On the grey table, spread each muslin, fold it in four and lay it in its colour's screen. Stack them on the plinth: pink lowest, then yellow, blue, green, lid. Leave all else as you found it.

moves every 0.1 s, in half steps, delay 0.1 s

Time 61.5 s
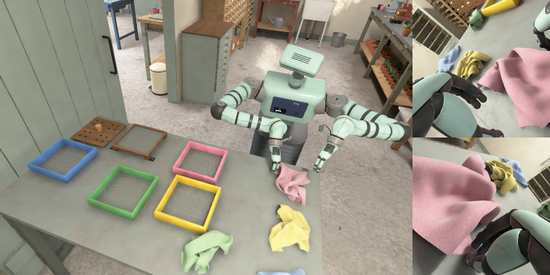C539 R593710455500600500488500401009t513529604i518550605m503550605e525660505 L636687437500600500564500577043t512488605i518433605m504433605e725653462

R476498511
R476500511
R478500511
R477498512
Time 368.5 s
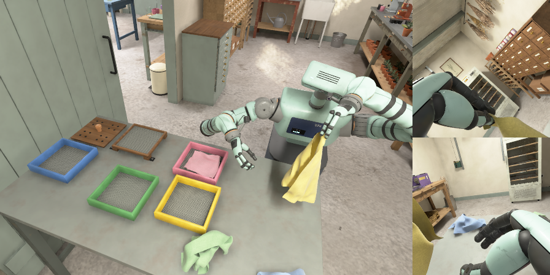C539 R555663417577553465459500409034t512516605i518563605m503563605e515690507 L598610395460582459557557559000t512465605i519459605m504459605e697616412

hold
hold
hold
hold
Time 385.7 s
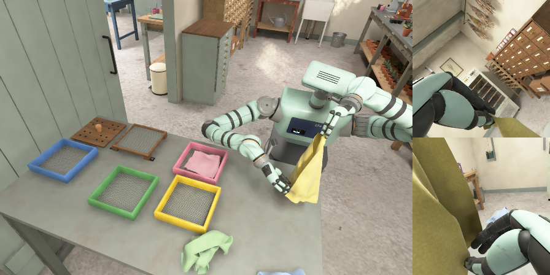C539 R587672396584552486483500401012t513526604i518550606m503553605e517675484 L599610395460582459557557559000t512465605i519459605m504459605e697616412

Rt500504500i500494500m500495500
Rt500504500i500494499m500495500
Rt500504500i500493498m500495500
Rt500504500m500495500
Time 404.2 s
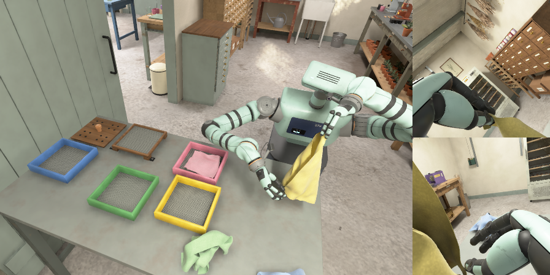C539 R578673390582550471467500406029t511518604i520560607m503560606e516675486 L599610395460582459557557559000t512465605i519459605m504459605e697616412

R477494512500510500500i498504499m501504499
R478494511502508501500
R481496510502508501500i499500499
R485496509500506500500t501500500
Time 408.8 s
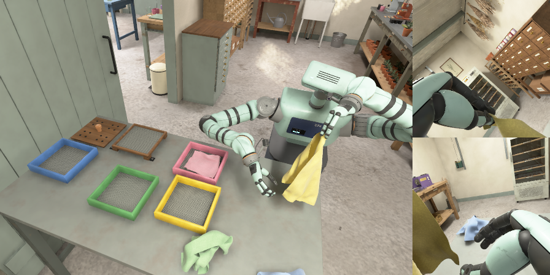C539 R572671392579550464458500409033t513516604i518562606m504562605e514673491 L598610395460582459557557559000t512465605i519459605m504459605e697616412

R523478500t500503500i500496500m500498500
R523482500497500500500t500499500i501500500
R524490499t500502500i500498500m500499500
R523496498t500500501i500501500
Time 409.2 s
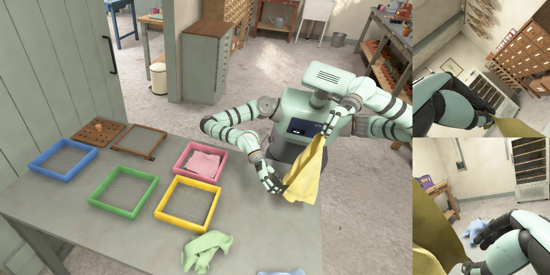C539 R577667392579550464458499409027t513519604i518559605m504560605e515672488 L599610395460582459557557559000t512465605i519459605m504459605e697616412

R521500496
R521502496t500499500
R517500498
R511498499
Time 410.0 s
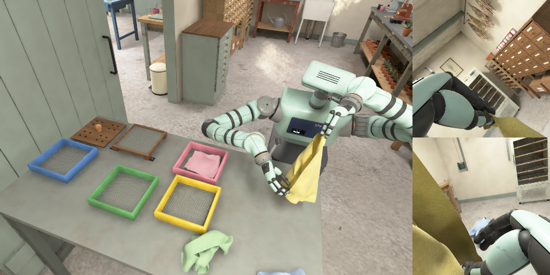C539 R583668390579550464458499409027t513519604i518559605m504559605e517673484 L599610395460582459557557559000t512465605i519459605m504459605e697616412

hold
hold
hold
hold
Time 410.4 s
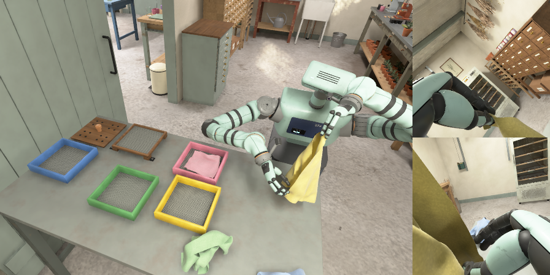C539 R583668390579550464458499409028t513519604i518559605m504559605e517673484 L599610395460582459557557559000t512465605i519459605m504459605e697616412

hold
hold
hold
hold
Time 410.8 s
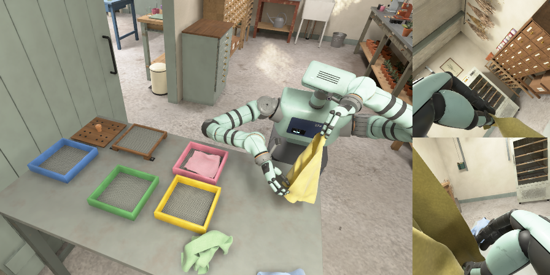C539 R583668390579550464458499409028t513519604i518559605m504559605e517673484 L599610395460582459557557559000t512465605i519459605m504459605e697616412

hold
hold
hold
hold
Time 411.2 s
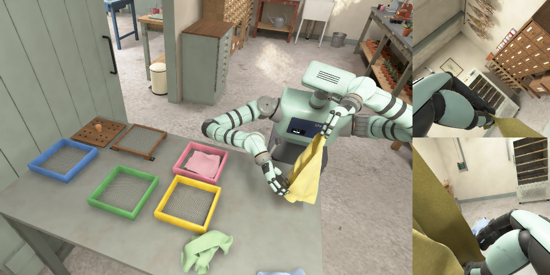C539 R582668390579550464458499409028t513519604i518559605m504559605e517673484 L599610395460582459557557559000t512465605i519459605m504459605e697616412

hold
R504498501t500501500i500498500m500498500
Rt500504500i500495500m500495500
R504498501
Rt500504500i500495500m500495500
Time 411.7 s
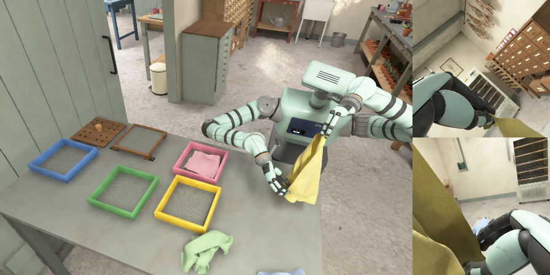C539 R583668390579550464458499409023t513521604i518557605m504556605e517673483 L599610395460582459557557559000t512465605i519459605m504459605e697616412

Rt500503500i500495500m500495500
Rt500503500i500495500m500495500
Rt500503500i500495500m500495500
Rt500503500i500494500m500495500
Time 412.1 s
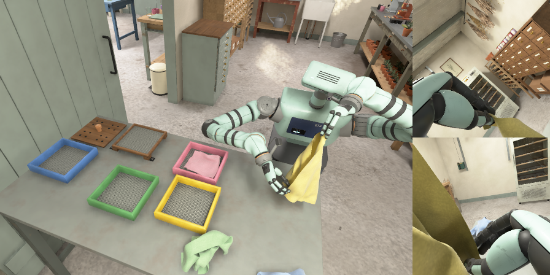C539 R583668390579550464458499409015t513524604i518552605m504551605e517673483 L599610395460582459557557559000t512465605i519459605m504459605e697616412

Rt500504500i500494500m500495500
Ri500494500m500495500
Rt499504501i500495500m500495500
Rt499504501m500496500
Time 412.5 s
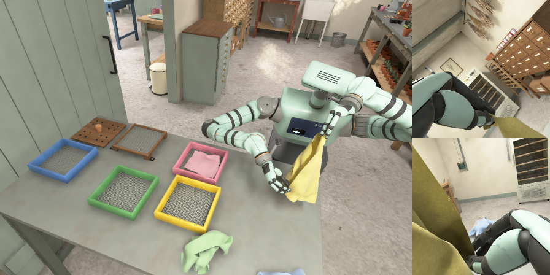C539 R583668390579550464458499409004t513528604i518545606m504545606e517673483 L599610395460582459557557559000t512465605i519459605m504459605e697616412

Rt500505500i500496499m500496500
Rt500507499i500495498m500495499
Rt500508499
Rm500496499
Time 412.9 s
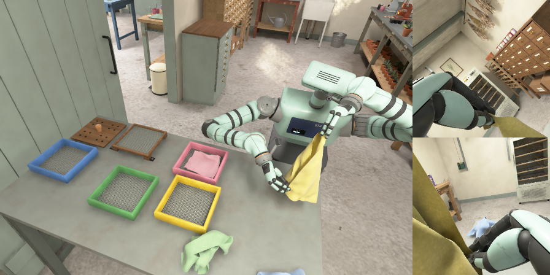C539 R583668390579550464458499409000t512531605i518542605m503541606e517673483 L599610395460582459557557559000t512465605i519459605m504459605e697616412

Rt501507498m500498499
Rt502512496i499491497m500495498
Rt502517493i498488495m501494496
Rm501494497
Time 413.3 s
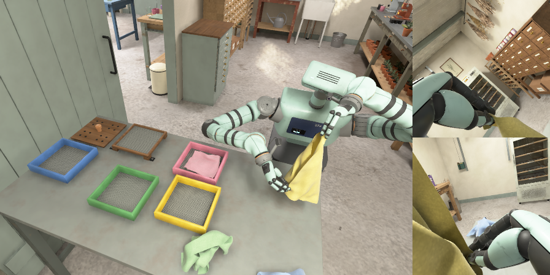C539 R583668390579550464458499409000t512532605i519542605m503540606e517673483 L599610395460582459557557559000t512465605i519459605m504459605e697616412

hold
hold
hold
hold
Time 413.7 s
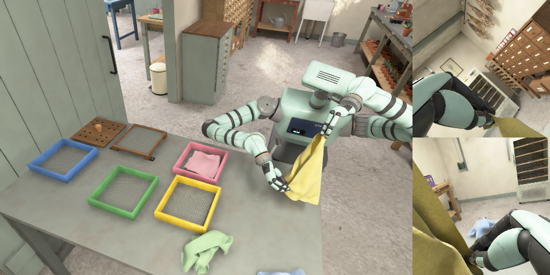C539 R583668390579550464458499409000t511533605i516541605m504539605e517673483 L599610395460582459557557559000t512465605i519459605m504459605e697616412

hold
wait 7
R500496503
R493492505501500508500 L510502498501500498500
R484486507500502516500 L516506493501500496500
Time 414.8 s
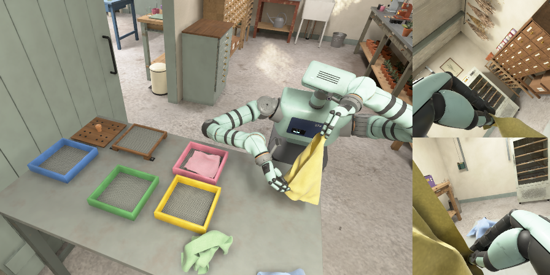C539 R582668390578551464458499409000t511533605i516541605m504539605e517672484 L599610395460582459557557559000t512465605i519459605m504459605e697616411

R475480508501504524500 L524512486499500494500
R471476510502504530500 L529516483501498493500
R471472510499504533500 L531516481502498491500
R476466511499504533500 L531516481502498491500
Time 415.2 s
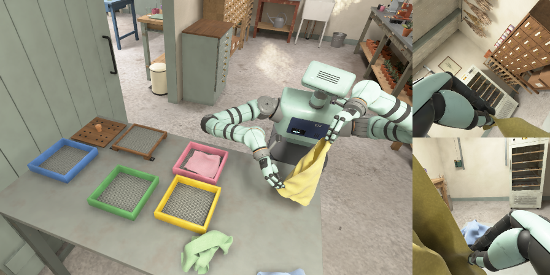C539 R577665392568563463457493410000t511533605i516541605m504539605e515666485 L603613392464584459559555559000t512465605i519459605m504459605e701617411

R478464511502504532500 L531516481501498493500
R481462508501504534500 L531516481501498493500
R487458507501504534500 L531518481502498491500
R492454507499506533500 L531518481502498491500
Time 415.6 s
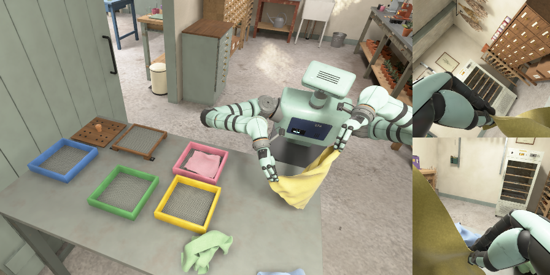C539 R570658393546579461458481411000t511533605i516541605m504539605e515655484 L610618387470586459562550561000t512465605i519459605m504459605e707620410

R496452505499506533500 L531516481502498491500
R501450506502504532500 L529516483502498491500
R505448504502504532500 L531516481499498492500
R509446502499504533500 L529518483499500492500
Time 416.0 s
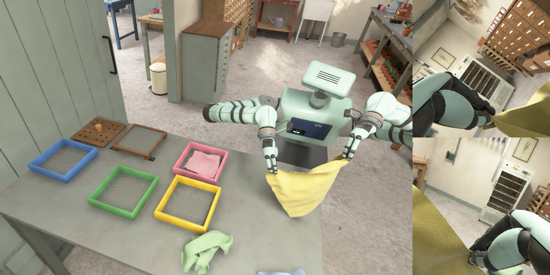C539 R569648394524589460461472413000t511533605i516541605m504539605e519645479 L617622382476589460564545562000t512465605i519459605m504459605e712623410

R513446503499504533500 L529518483502498491500
R516448503500504531500 L529516483502498491500
R518446500499504530500 L528514481501498493500
R521448499500504528500 L525512485501498493500
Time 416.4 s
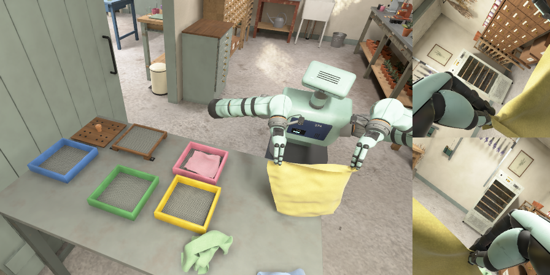C539 R570638394504592460465464414000t511533605i516541605m504539605e523638475 L622626378482590460566541563000t512465605i519459605m504459605e715624410

R518458500500504523500 L520510488
R513470503499502514500 L513506493500500497500
R506484502499502507500 L506502499500500497500
hold
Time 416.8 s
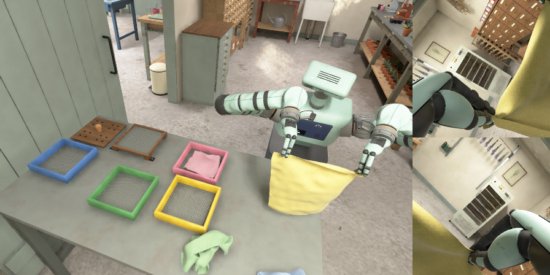C539 R573629394487591460470458414000t511533605i516541605m504539605e530630470 L627629375485591460567538563000t512465605i519459605m504459605e718626410

L500496503
hold
hold
hold
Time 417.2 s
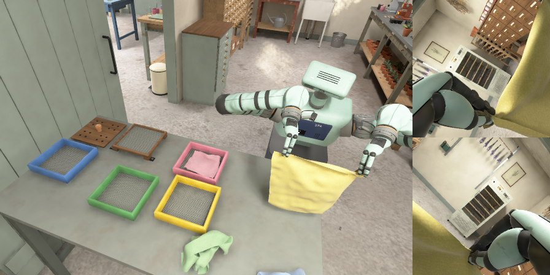C539 R573629393486591460470458414000t511533605i516541605m504539605e530630470 L627629375486591460567538563000t512465605i519459605m504459605e718626410

hold
hold
hold
hold
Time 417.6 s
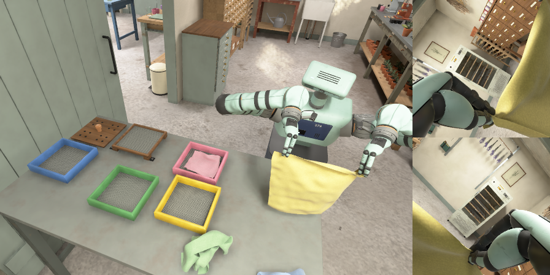C539 R573629393486591460470458414000t511533605i516541605m504539605e530630470 L627629375486591460567538563000t512465605i519459605m504459605e718626410

hold
R499498504
hold
hold
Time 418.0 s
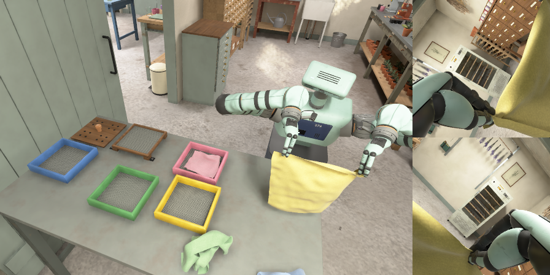C539 R573630394486591460470458414000t511533605i516541605m504539605e530630470 L627629375486591460567538563000t512465605i519459605m504459605e718626410

hold
R500496503
hold
hold
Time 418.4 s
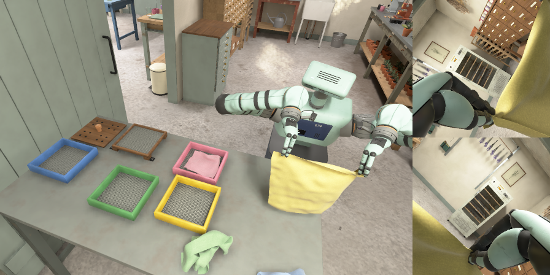C539 R573630394486591460470458414000t511533605i516541605m504539605e530630470 L627629375486591460567538563000t512465605i519459605m504459605e718626410

hold
hold
hold
hold
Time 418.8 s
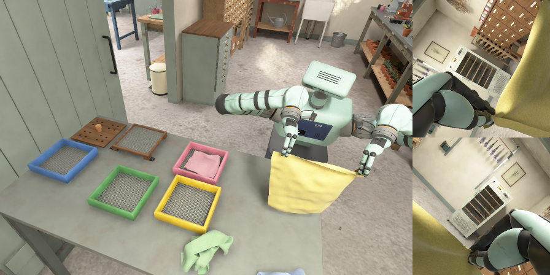C539 R573629394486591460470458414000t511533605i516541605m504539605e530630470 L627629375486591460567538563000t512465605i519459605m504459605e718626410

hold
hold
hold
hold
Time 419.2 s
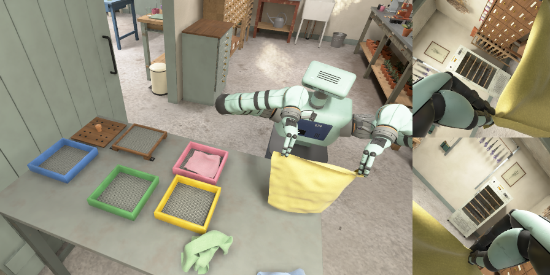C539 R573629394486591460470458414000t511533605i516541605m504539605e530630470 L627629375486591460567538563000t512465605i519459605m504459605e718626410

hold
hold
hold
hold
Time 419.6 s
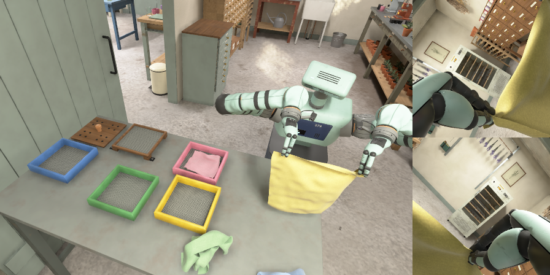C539 R573629394486591460470458414000t511533605i516541605m504539605e530630470 L627629375486591460567538563000t512465605i519459605m504459605e718626410

hold
hold
hold
hold
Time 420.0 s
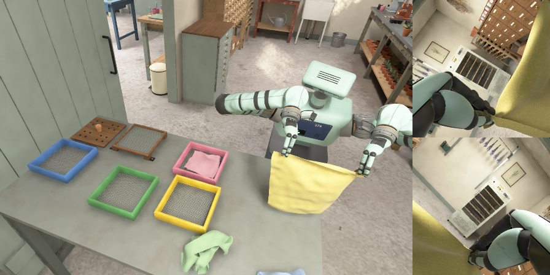C539 R573629394486591460470458414000t511533605i516541605m504539605e530630470 L627629375486591460567538563000t512465605i519459605m504459605e718626410

hold
hold
hold
hold
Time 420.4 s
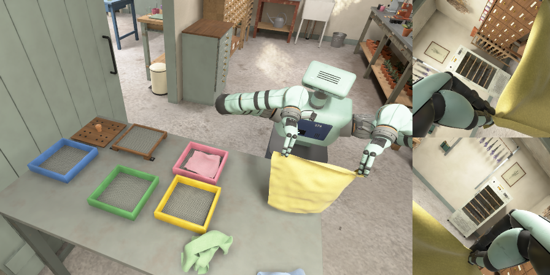C539 R573629394486591460470458414000t511533605i516541605m504539605e530630470 L627629375486591460567538563000t512465605i519459605m504459605e718626410

hold
hold
L502498501500506497500
R500498503 L502498501499514494500
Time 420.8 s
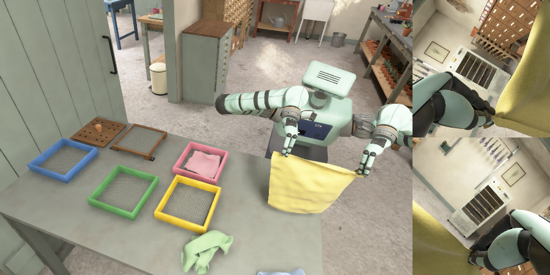C539 R573629394486591460470458414000t511533605i516541605m504539605e530630470 L627629375486591461569538562000t512465605i519459605m504459605e718626410

R500498503503500500500 L502496501502522491500
L503496503502528488500
R500498503 L504498501502528488500
L503498500502528488500
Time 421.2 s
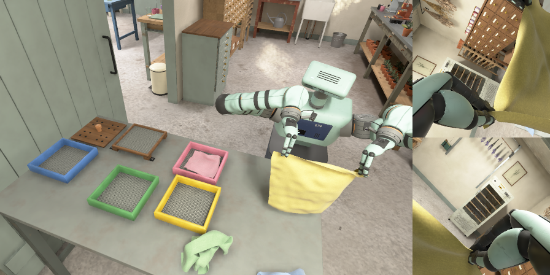C539 R573630394486591461470459414000t511533605i516541605m504539605e530630470 L627630375486592464580532550000t512464605i519459605m504459605e719628410

R497498503501500498500 L502498501502530488500
L502498501502530488500e495506496
R499498504503500500500 L503498500502530488500
L504498501502528488500
